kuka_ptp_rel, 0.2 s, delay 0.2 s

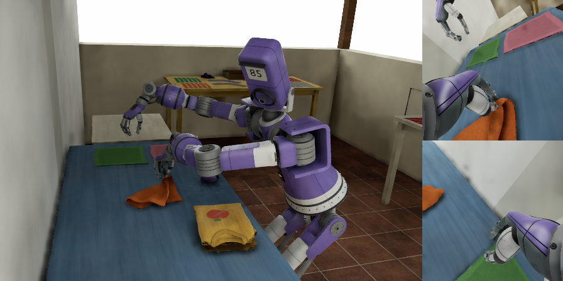R joints 108 65 -55 51 95 -77 -42, 577 -520 982, 0 0 -100, 91 42 0, 29, tips 15 25 124, 21 69 125, 4 69 125, -13 69 122. L joints 109 -12 -94 74 60 -53 33, 456 -281 848, 0 0 -100, -50 87 0, 0, tips 16 -43 123, 22 -58 125, 4 -54 124, -13 -52 122. Torso joints 369. Base. Camera 713 1268 1560, -27 -91 -32, -96 27 5

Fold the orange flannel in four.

L: PTP_REL {A1 -0.13, A2 -0.60, A3 0.00, A4 -0.75, A5 0.00, A6 0.07, A7 -0.16}
L: SET_thumb({thumb_x -2.5, thumb_y 21.8, thumb_z 7.9})
L: SET_index({index_x 0.8, index_y -14.0, index_z 4.8})
L: SET_middle({middle_x -0.4, middle_y -10.1, middle_z 2.0})
L: SET_ring({ring_x 0.0, ring_y -9.1, ring_z 0.0})
